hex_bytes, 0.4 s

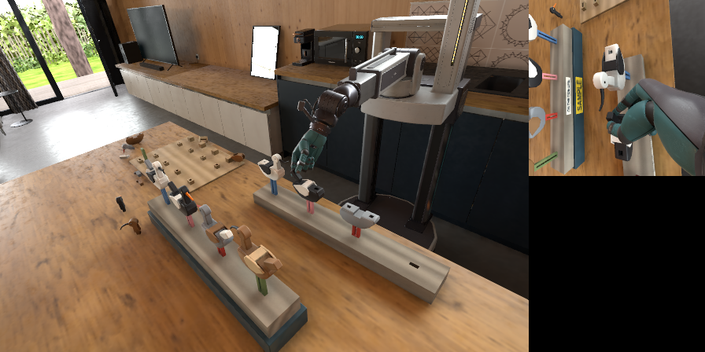R 41 459 715, -34 35 -87, -43 77 47, 0, tips 15 34 122, 16 60 122, 7 33 75, -8 29 68, -17 30 61. Base. Camera 1541, -6 54 84, 99 11 0

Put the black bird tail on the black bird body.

7CF846821800800800FFF800800800800800800800800800800800800800800800800800800
